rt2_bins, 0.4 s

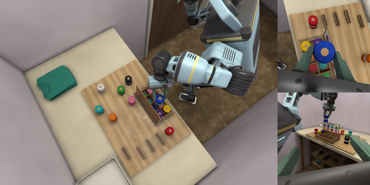R 371 -61 243, -12 99 3, 95 11 28, 110. L 324 585 253, -25 45 -86, 87 49 0, 44. Base. Camera 336 867 1051, 11 -31 -94, -93 -38 1

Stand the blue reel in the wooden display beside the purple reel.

0 128 128 128 128 128 128 0 130 123 86 127 128 72 175 128 128 128
